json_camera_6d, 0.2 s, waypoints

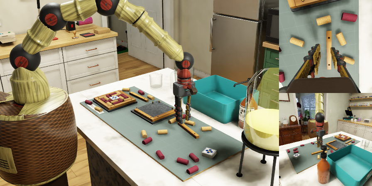R 206 114 1606, 3 91 41, 89 -21 40, 31. Base. Camera 832, -5 -92 -40
{"arm": {"position": [0.206, 0.114, 1.606], "rotation": [-0.453, -0.349, 0.820, 0.891, -0.211, 0.402], "gripper": 0.031}, "base": [0.000, 0.000, 0.000]}

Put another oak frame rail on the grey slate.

{"arm": {"position": [0.224, 0.123, 1.597], "rotation": [-0.437, -0.342, 0.832, 0.898, -0.216, 0.382], "gripper": 0.031}, "base": [0.000, 0.000, 0.000]}
